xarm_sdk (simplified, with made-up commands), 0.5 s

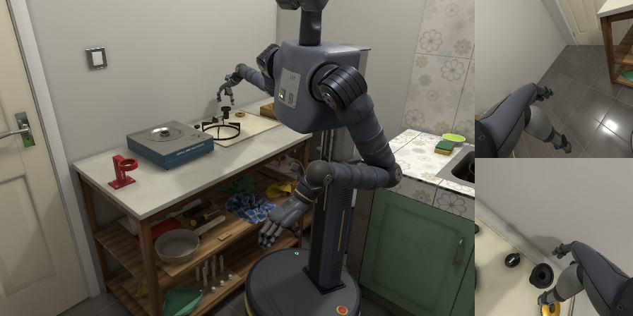R 50 -863 109, 1 -1 -100, 50 -87 2, 88, tips 15 -5 125, 24 98 125, 6 98 125, -10 40 66, -21 39 60. L 304 319 67, 0 0 -100, -100 0 0, 96, tips 15 12 123, 21 -106 124, 4 -106 125, -13 -107 122, -28 -104 102. Base. Camera 706 1047 729, -32 -84 -44, -93 36 -2
right.set_servo_cartesian([49.8, -862.9, 109.3, 178.9, -0.3, 30.0])
right.set_gripper_position(778)
right.move_thumb(15.2, -4.8, 124.6)
right.move_index(23.9, 98.1, 125.5)
right.move_middle(6.3, 97.9, 125.4)
right.move_ring(-9.8, 40.1, 66.2)
right.move_little(-21.2, 38.6, 59.9)
left.set_servo_cartesian([304.1, 318.8, 67.0, -180.0, 0.0, -90.0])
left.set_gripper_position(850)
left.move_thumb(15.0, 12.0, 123.1)
left.move_index(21.1, -105.7, 124.2)
left.move_middle(4.0, -106.2, 125.3)
left.move_ring(-12.6, -106.9, 121.5)
left.move_little(-28.2, -104.4, 102.2)
base.move(0.0, 0.0, 0.0)

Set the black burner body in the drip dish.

right.set_servo_cartesian([50.7, -863.7, 79.6, 178.9, -0.3, 30.0])
right.set_gripper_position(627)
right.move_thumb(15.4, 3.3, 124.7)
right.move_index(23.8, 89.8, 125.6)
right.move_middle(6.2, 88.0, 125.4)
right.move_ring(-9.8, 40.1, 66.0)
right.move_little(-20.5, 38.8, 59.4)
left.set_servo_cartesian([304.2, 319.0, 66.9, -180.0, 0.0, -90.0])
